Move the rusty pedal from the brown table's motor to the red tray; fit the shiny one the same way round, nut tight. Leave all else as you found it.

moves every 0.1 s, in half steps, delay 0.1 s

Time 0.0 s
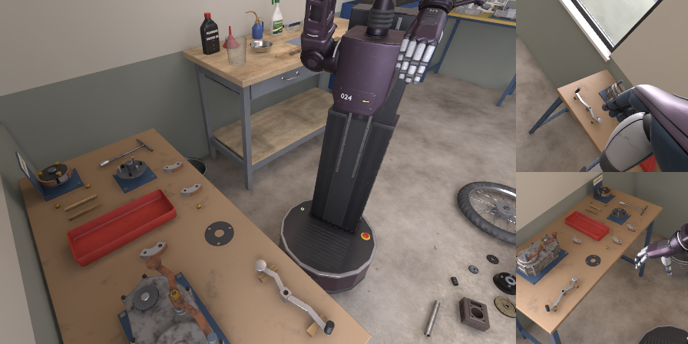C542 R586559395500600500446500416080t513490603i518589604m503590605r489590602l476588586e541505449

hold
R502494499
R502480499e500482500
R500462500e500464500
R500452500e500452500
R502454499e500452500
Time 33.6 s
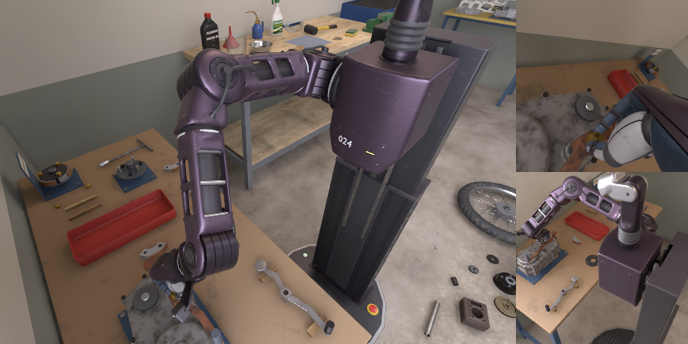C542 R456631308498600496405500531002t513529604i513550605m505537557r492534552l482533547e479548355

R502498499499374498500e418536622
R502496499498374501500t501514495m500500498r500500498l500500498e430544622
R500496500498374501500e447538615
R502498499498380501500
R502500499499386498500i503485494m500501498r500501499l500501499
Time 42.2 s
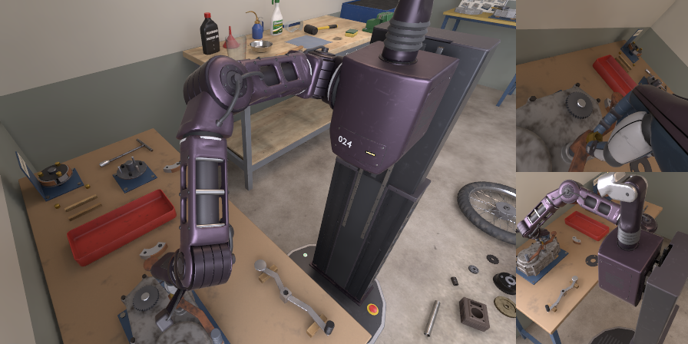C542 R456631308497600496414500552002t512529604i513550605m506537559r491533553l482533548e481548353

R502498499499374498500t502515494i503485494m500500497r500500498l500500498e415528617
R502498499499372498500r500500498e424538623
R502498499497374499500e438544620
R502498499498376501500m500500498r500501498l500501498
R502498499498384501500
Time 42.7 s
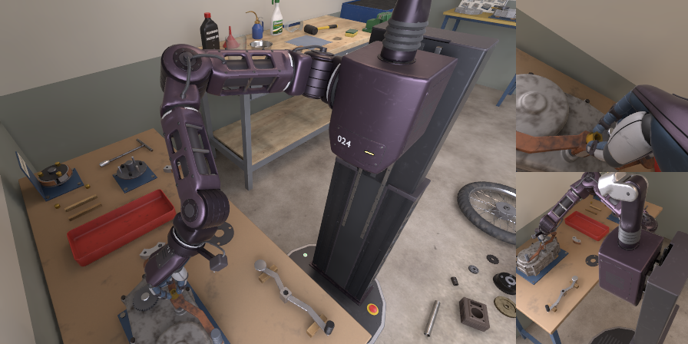C542 R456631308503600496413501451001t513529604i514549605m506537555r492533550l482533545e463553379

R502498499500394500500
R502498499497426499500t502515495m500501499r500501499l500501499e497490518
Rt502511497i501489496e496502514
R504498500500520500500t500504499i500496499m499500500e491534517
R504498500502564499500t500499500i500501500m500499501r500499501l500499501e492550510
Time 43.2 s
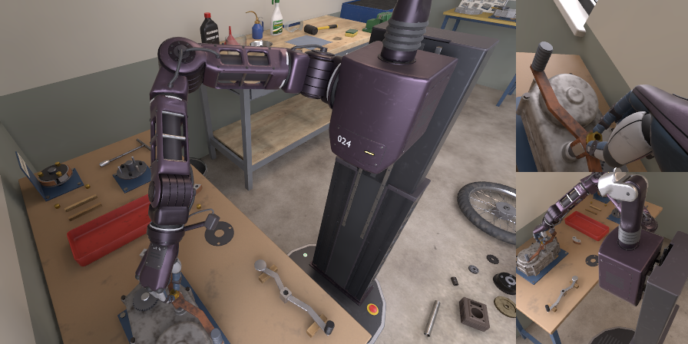C542 R456631308505600498466500406002t513529604i514549605m506538553r492535548l482534543e460552388

R502498499500596500500t500497500i500503500
R502498499498614501500t501496500i500504500
R504498500499624503500e524502421
R506500499501630502500t501498500e541476395
R504498500502630503500m500500502r500500501l501500501e559454380
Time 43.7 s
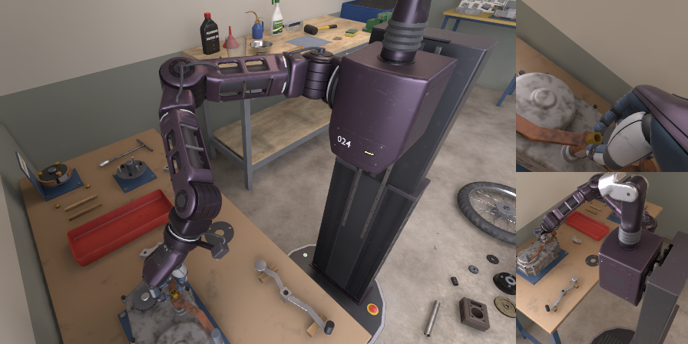C542 R456631308504600495412501452007t512525604i514554606m506537554r492534549l482533544e461560382

R503498501502630503500t500499500i499501500m500500505r500500503l500500503e575454375
R501496502502630503500t500505500i499495500m499500508r500500506l501499506e584466382
R501496502502628503500t500505500e591482391
R504494500501610502500i500494500e588494405
R505494497501572502500t500499500i500495500m500500501e564500439
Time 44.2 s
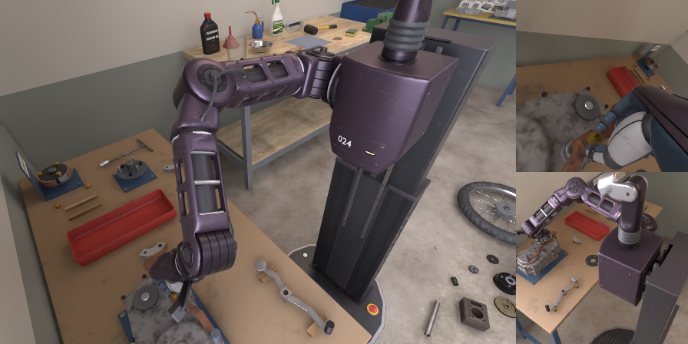C542 R456631308498600496415501553005t512526605i513552606m505536561r492534554l482532549e478552356

R502494496499534503500t501506499i501493498
Rt501507498i501491497m500500498r500500498l500501499
Rt501511497i502488496m500500497l500500498
R504498500t501511497i502488496r500500497
Rt501512496i502487495m500500497l500500498
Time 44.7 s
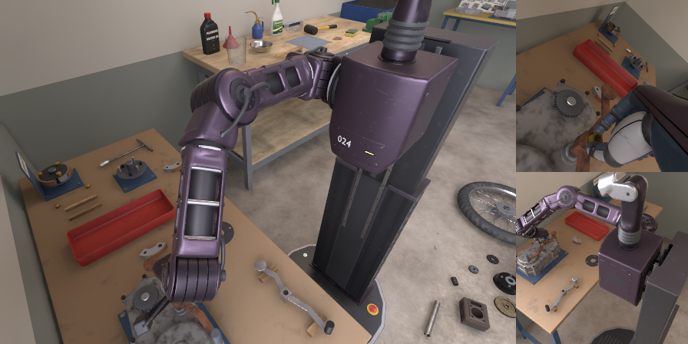C542 R456631308496600496437500578002t512528604i513550606m505537561r492534554l482533549e486552348

Rt501513496i502486495r500500498l501500498
R503498501500494500500i503484494m500500497r500500498
R503498501502458499500t502514495r500500498l501501498e483480519
R501498502502414499500e460464547
R501500502500384500500t502515495i503483494m500500498r500500498l500500498e435470575
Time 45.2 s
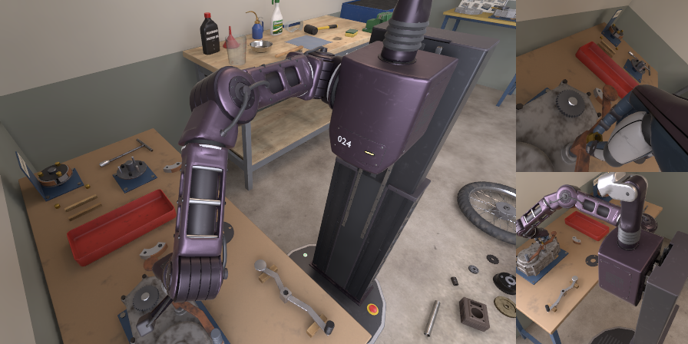C542 R456631308496600497430500572001t513529604i514549606m505537557r492534551l483533546e485551349

R501498502497374499500e419492596
R502498499497374499500e416514610
R501500497499374498500i499484493m500500498r500501499l500501499e418536622
R501498497498374501500e430546622
R502498499498376501500t505515495m500501498r500501499e447542612
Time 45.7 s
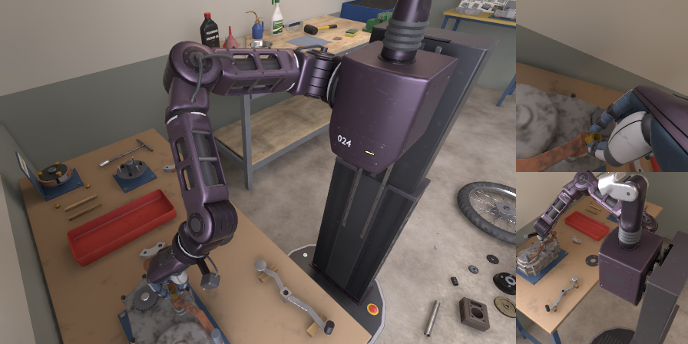C542 R456631308502600496402501480001t511529604i517549606m505537555r492534549l482533544e467550371

R501498502498382501500
R503500501499390498500
R502498499499412498500r499501499l500501499
R501498497497442499500t500515495
R503498498500488500500t500508497i502491497e496512509
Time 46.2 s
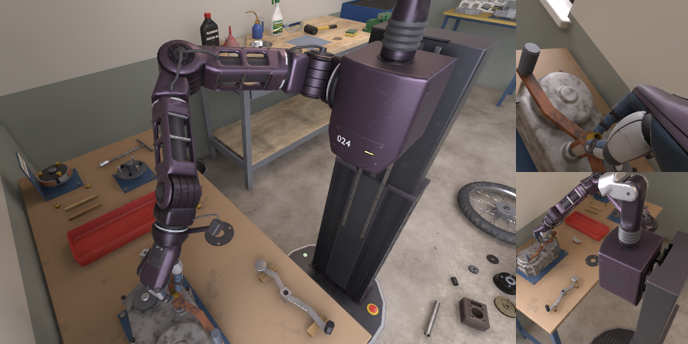C542 R456631308505600499458501409002t515529605i513550606m505538553r492535548l482534544e460553388

R504500500500540500500t500501500i500499500r501499501l500499501e490546515
R503500501500580500500t500499500i499503500l500499501e492554507
R501498502498606501500t501496500i499504500
R502498499501620502500t501494499i500507499m500500502r500500501l500500501
R503498498501626502500t500494499i500506499m500499503r500500502l501499503e529490411
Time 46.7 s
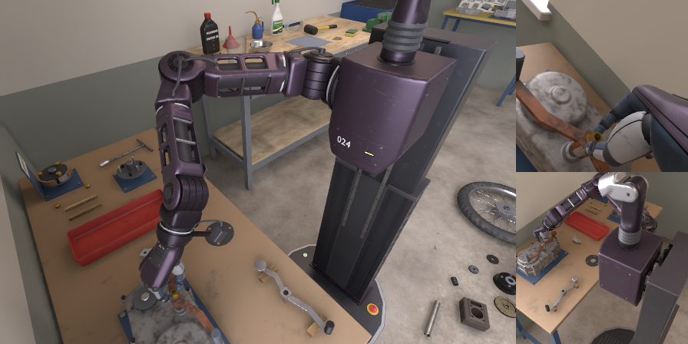C542 R456631308505600497432501427005t514527605i513552606m505538553r492534548l482534544e459560388

R504500500501628502500t499497500i500503499m500499506r499501504l500499503e549460386
R503498501502630503500i499500500m500499503r499500504e568444375
R503498501502630503500t499504500i500497500m500500506r499499505l500500504e581454376
R503496501502630503500t499506500i500496500r500499504e586476385
R503496501502628503500i500495500m500500504e596490391
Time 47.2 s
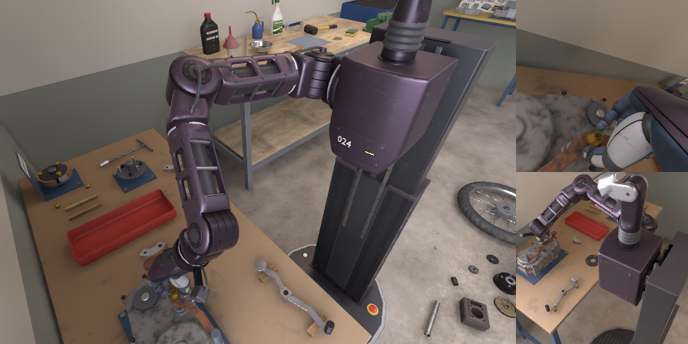C542 R456631308500600495402501521011t513523604i512557605m505536558r491534553l482533547e471553364

R503494498501598502500t499504500i500495500e581500416
R504492495499556503500t500499500i501495500
R502494499499522503500i501495500e521502481
R501498502501504502500t501504499i501495499
R501498502501464502500t501511497i501490496m500500498r500500498l500500498e489480513
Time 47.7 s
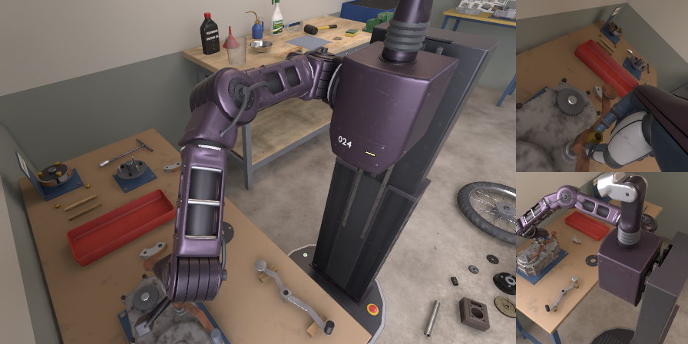C542 R456631308497600496437501577005t512526605i513552606m505536562r492534556l482533550e485552348

R503500501501418502500t501516495i502486494m500500497l501500498e457470549
R503498501500384500500r500500497e433470576
R501496502499374498500m500500497l501500498e421488595
R501498502499374498500m500500497r500500498e419508607
R502498499497372499500r500500498l500500498e417534620
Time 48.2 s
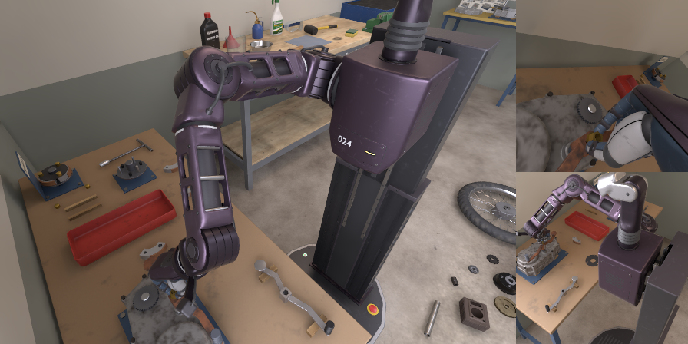C542 R456631308499600496403500524002t513529604i513550605m505537559r492534553l483533548e476547359

R502496499498374501500m500500497r500500498l500500498e428542623
R500496500498374501500e446542613
R500498500498382501500m500500498r500500498l500500498
R502498499500390500500m500500498r500500498
R502498499499408498500
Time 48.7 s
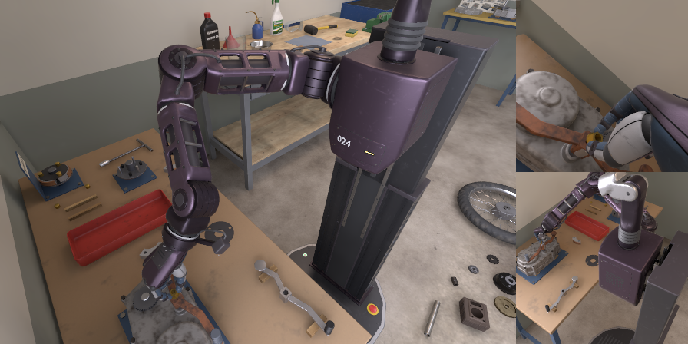C542 R456631308504600497430501429002t513529604i513550605m505537555r492533550l482533545e461554385

R499496498497440499500
R500496500497482499500t501508497i502491497e495510512
R503498501500536500500t500502500i500499500e492532514
R503498501500576500500t500499500i500502500m500500501
R502496499498600501500t500496500i499504500
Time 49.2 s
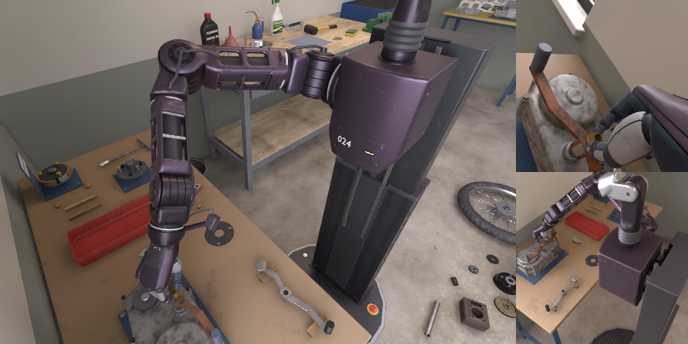C542 R456631308505600499459501409002t513529604i514550605m505537554r492533549l482533544e460554389

R502498499499608503500t501502500i500497500m500500508r500500507l500500506
R503500498501610502500t501509498i501491498m500500506r500501505l500500505
R504500500501604502500t502515496i503485496m500500502r500501502l500500502e530494420
R504500500501572502500t503517494i503485494m500500497r500500498l501500498
R504498500501534502500m500500497r500500498
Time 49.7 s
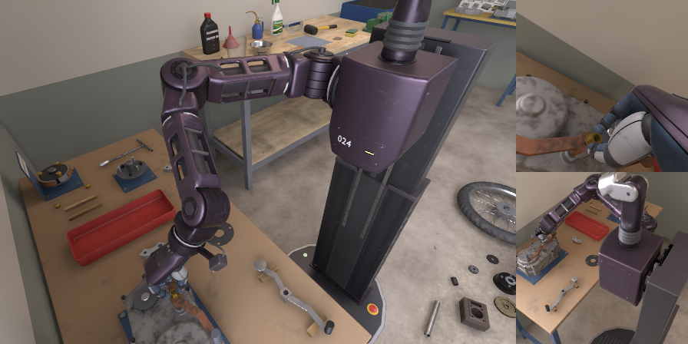C542 R456630308502600495405500470003t511528604i513550605m506537560r492534554l482533549e463559378

Rm500500497r500500498l501501498
R503498501500494500500t504515495m500500497r500500498l500500498
R502500499500460500500r500500498
R502498499500424500500m500500498r500500498l500500498
R502498499500400500500
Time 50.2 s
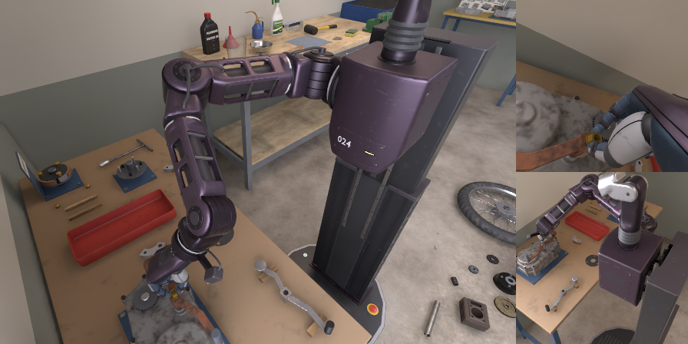C542 R456630308501600495403500476002t511529604i515550605m506537555r492534550l482533545e464557376

R502498499500394500500
R502500499500396500500t505516495m500501499r499501499l500501499
R502500499500400500500t503512496i500490496r500501499e492490537
R502498499498428501500t501504499i500496499r500500499
R501498497498460501500t499498500i500501500m500499501r500499501l500499501e497504511
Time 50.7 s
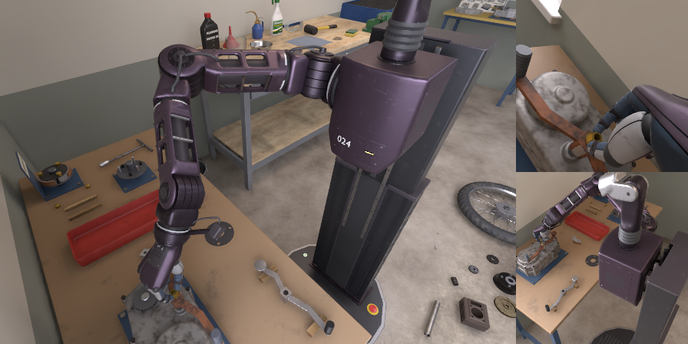C542 R456630308505600499452501412002t512529604i514550605m506537553r492534548l482534543e460555389

R502498499498484501500t499497500i501503500
Rt499497500i501504500r500500501
hold
Ri500501500
Rt500499500i499501500m500500503r500500502l500500501
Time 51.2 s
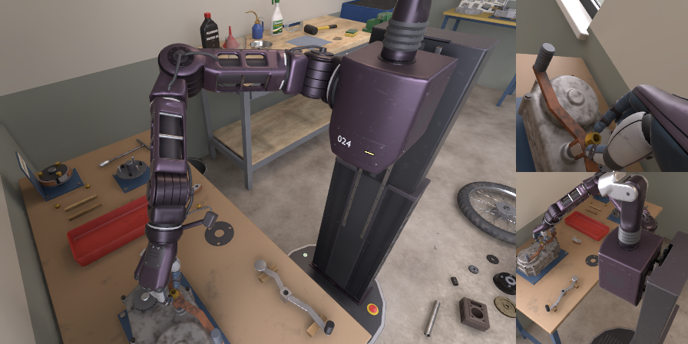C542 R456630308505600498469500405008t512524605i515554605m506536554r492534549l482533544e459556391

R504500500502520499500t501499500m500500505e498514504
R505500501502554499500i499501500m500500505r500501504l500500503e496536505
R503500501500588500500t501499500i499501500m500500505r500500504l500500503
R502498499499610503500
R503496498499620503500e518510432
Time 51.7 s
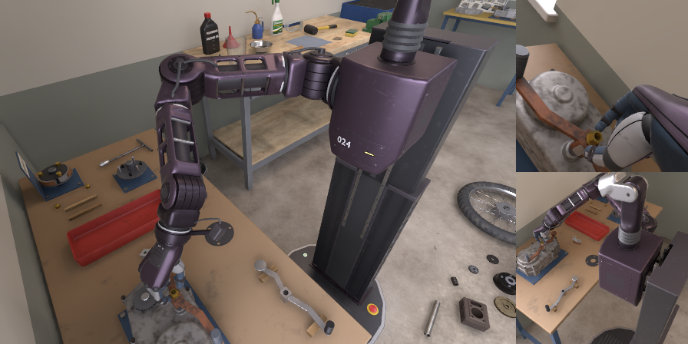C542 R456630308505600497435501424010t512523605i513555605m506536560r492534554l482533547e459561391

R506498499500626500500r500500501l501500502e532480405
R506500499500626500500m500500501e550458383
R504498500503626501500e566446376
R503498501504628502500t500505500i500496500l500500501e581454376
R503498501504630502500e594466380
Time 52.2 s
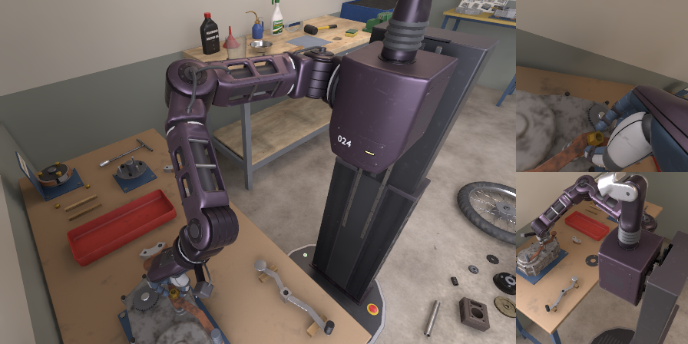C542 R456631308501600494401502515010t513523604i513556605m506536562r492534555l483533550e467556369

R504496500504622502500t500505500i500495500e602480389
R505494497501588502500t501500500i500495500e581492420
R504492495498550501500t501503499i500498499
R502496499498520501500t501507498i501494498m500500499l500500499e521500481
R501498502500500500500t501509498i502491497m500500497r500500498l500500498
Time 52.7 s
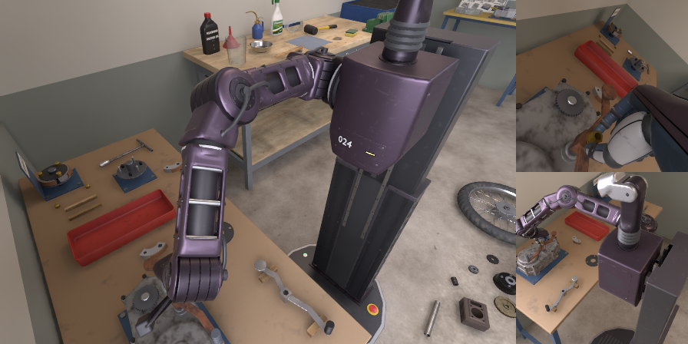C542 R456630308496600497437500578004t513527604i513552606m506536562r492534555l482533550e485552348

R502498499501462502500t501510497i502491497e487480517
R500498500501426502500t500506498i501494498m500500497r500500497l501500498e461472544
R501498502500396500500t500504499i500495499m500500497l500500498e439470570
R501498502499384498500t500505498i500494498r499500498e424488588
R500498500499380498500t501507498i501493498m500500497r499500498l500500498e423500598
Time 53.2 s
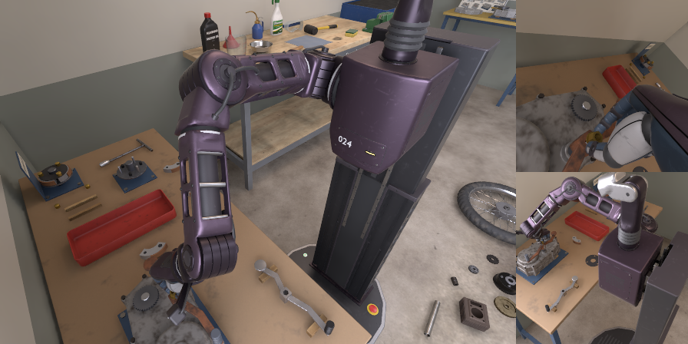C542 R456630308498600496408500538003t513528604i513551605m506536558r492534552l482533547e480548354

R502498499499380498500t500508497i501492497r500500498e423520610
R502498499498378501500t501510497i502491497m500500497r500500498l501501498e429536616
R502498499498378501500t501511497i502490497r500501498e437550618
R499496498498382501500l500501498
R500498500499388498500m500501499r500501498e473522576
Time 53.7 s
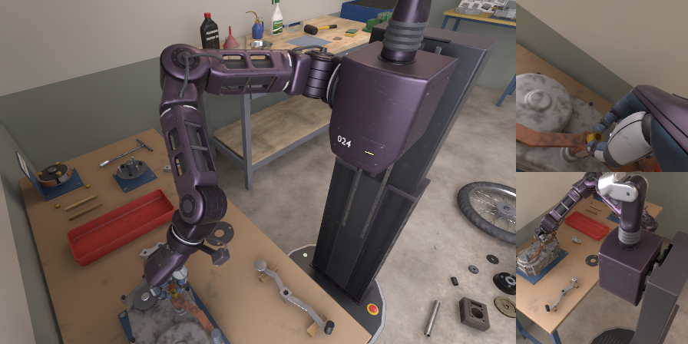C542 R456630308503600497418501443001t512529604i514550605m506536554r492534549l482534545e463553379

R502500499499404498500i501490496m500501499
R502500499497422499500
R501498497497434499500e500492507
R501498497498440501500
R501494497498460501500e495520515
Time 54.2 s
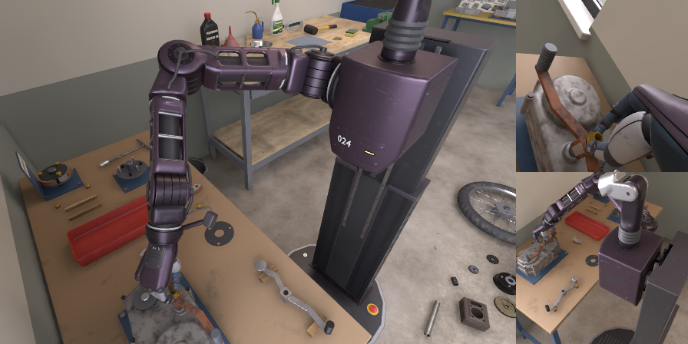C542 R456630308506600499475501403002t512529604i513550605m506537553r492535548l482534543e460554389

R502490499498480501500t503511496r500501499l500501499
hold
R503496501t503508498i501495499
Rt501504499i500497500r499501501l500500501
Rt501504499m500500501r500500502
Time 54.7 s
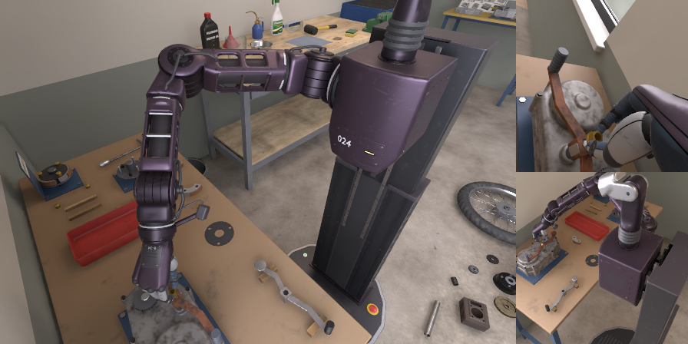C542 R456629308505600499488500401002t513529604i513551605m506537553r492535547l482535542e459556391

Rm500500502l500499502
R504492502t501505499i501493498
R506476506r500500501
R515470521500502500500e497486530
R530476547500504500500t500506498e493492555
